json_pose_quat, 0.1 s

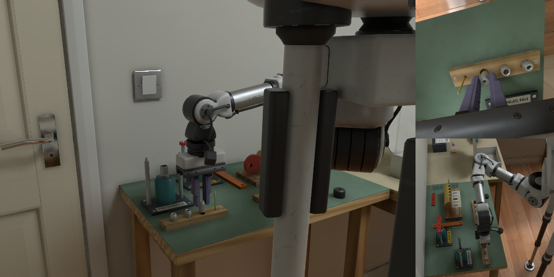R 490 224 51, -1 0 -100, -32 95 1, 15. Base. Camera -325 350 420, 95 -17 -25, -18 -98 -1
{"arm": {"position": [0.490, 0.224, 0.051], "rotation": [0.002, 0.162, -0.987, -0.002], "gripper": 0.015}, "base": [0.000, 0.000, 0.000]}

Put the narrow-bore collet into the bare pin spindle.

{"arm": {"position": [0.498, 0.230, 0.077], "rotation": [0.003, 0.162, -0.987, -0.002], "gripper": 0.000}}
